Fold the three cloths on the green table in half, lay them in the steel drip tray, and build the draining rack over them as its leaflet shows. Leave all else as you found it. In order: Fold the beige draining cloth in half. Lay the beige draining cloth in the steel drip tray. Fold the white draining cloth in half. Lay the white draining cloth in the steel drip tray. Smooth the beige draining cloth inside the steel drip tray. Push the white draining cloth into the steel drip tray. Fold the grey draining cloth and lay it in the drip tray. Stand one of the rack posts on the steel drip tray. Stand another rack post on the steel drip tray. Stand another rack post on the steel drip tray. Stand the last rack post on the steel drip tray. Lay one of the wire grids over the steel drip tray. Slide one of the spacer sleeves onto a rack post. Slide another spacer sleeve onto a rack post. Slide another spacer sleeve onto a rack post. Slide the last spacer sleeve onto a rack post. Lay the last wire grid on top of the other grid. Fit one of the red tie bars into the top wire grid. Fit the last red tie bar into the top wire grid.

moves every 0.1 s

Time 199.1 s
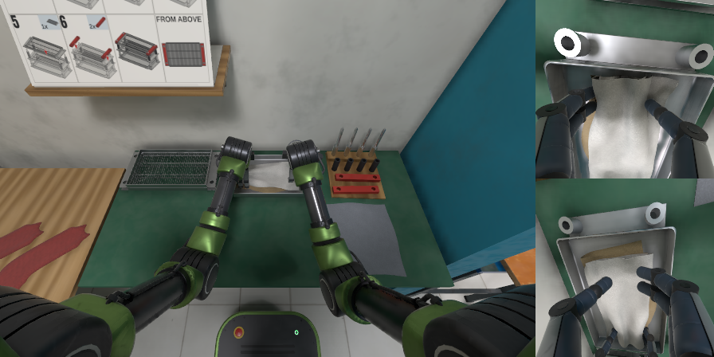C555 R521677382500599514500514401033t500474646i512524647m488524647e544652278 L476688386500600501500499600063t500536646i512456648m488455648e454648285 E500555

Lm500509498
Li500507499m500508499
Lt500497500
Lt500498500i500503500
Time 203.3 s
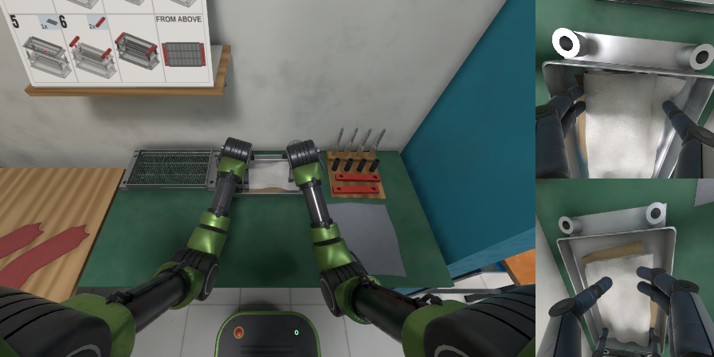C555 R522677382500599514500514401033t500474646i512524647m488524647e544652277 L476689385500600501500499600106t500562646i512438646m488439646e454648284 E500555

L500490499i500502500
L500486500i500502500
L500485499i500501500
L500489499
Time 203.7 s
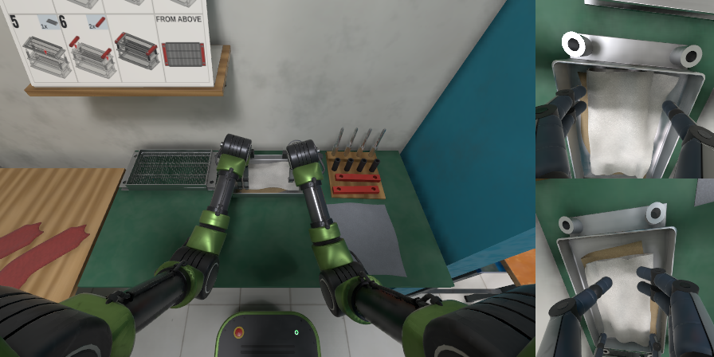C555 R522677382500599514500514401033t500474646i512524647m488524647e544652277 L476685385500600502500498600105t500562646i512440647m488439646e454648285 E500555

Li500499500
hold
hold
L499499498t500496500i500504500m500505501
L499499497t500488500i500512500m500513501
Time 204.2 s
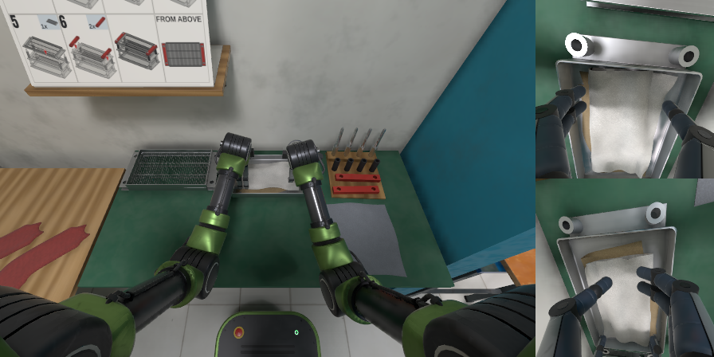C555 R522677382500599514500514401033t500474646i512524647m488524647e544652277 L476684385500600502500498600104t500561646i512440647m488440646e455648285 E500555

L499499495m500513500
L499498494501500500500t500489500i500512500m500511500
L499498493t500489500i500512500m500511500
L498498493t500498500i500502500m500502500
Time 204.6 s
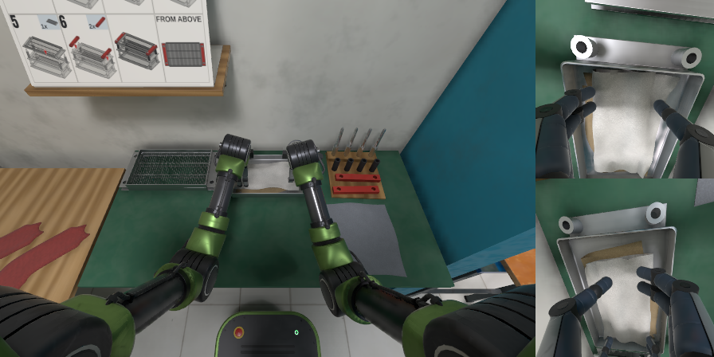C555 R522677382500599514500514401033t500474646i512524647m488524647e544652277 L476684384500600502500498600079t500549646i512452647m488453647e454649284 E500555

L498498493t500490500i500507500m500508500
L498499493501501500500t500495500m500505500
L499499494
L499499495t500494499i500505499m500505499
